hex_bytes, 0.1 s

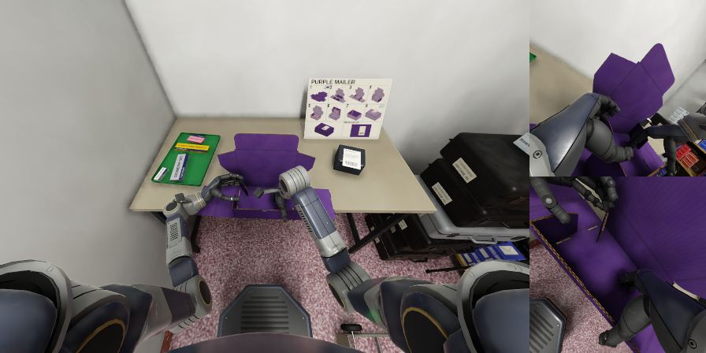R 60 624 329, 9 95 -31, -23 32 92, 96, tips 16 -9 123, 21 106 124, 4 107 125, -13 106 122, -28 103 103. L -102 563 384, 99 10 -6, -8 21 -97, 70, tips 15 -4 124, 21 -89 126, 4 -90 126, -13 -88 122, -27 -90 109. Base. Head 0 52. Camera 1460, 0 79 62, 100 0 0

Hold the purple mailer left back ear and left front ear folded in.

8008008008008008000008008008008008008008008008008008008008008008007D58198048077FF84A46B800800800800800800800800800800800800800800800800800800800800
